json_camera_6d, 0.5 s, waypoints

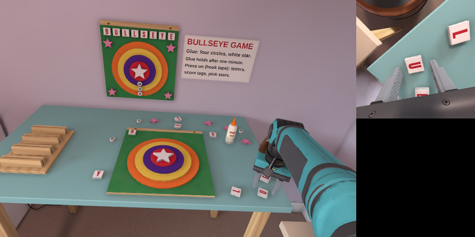R 298 238 747, -8 85 51, -90 -28 32, 52. Camera 600, 8 -85 -52
{"arm": {"position": [0.298, 0.238, 0.747], "rotation": [-0.419, 0.440, -0.794, -0.905, -0.276, 0.325], "gripper": 0.052}}

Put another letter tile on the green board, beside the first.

{"arm": {"position": [0.299, 0.255, 0.757], "rotation": [-0.420, 0.444, -0.792, -0.904, -0.279, 0.323], "gripper": 0.052}}
